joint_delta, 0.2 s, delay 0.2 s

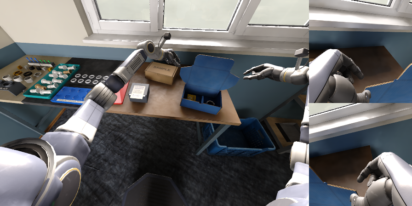R joints 48 71 -37 46 81 -69 12, 683 -387 212, 22 73 -65, 96 -29 0, 14, tips 15 25 124, 16 65 124, 6 43 73, -10 40 66, -21 39 59. L joints 9 76 -50 42 76 -50 33, 738 -26 214, -1 -76 -65, -100 1 0, 14, tips 15 -26 124, 16 -66 124, 6 -44 74, -10 -40 66, -21 -39 59. Torso joints 500. Base. Head 10 50. Camera 111 12 576, 63 11 -77, 17 -99 0

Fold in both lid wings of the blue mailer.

R497498499500498504500501t499500501i499503501m500500500r499500500l500500501 L493499500495497506501502t499501500i499497501m500500500r500500500l500499500 B500500500 E500500
